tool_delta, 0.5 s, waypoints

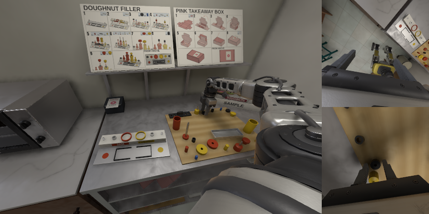R 294 450 568, 0 100 0, 11 0 -99, 41. L -335 16 21, 0 100 0, 79 0 61, 110. Base. Head -38 36. Camera 485, 0 59 81, 100 0 0

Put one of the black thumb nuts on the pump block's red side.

R500500510 L500500500 B500500500 E500500
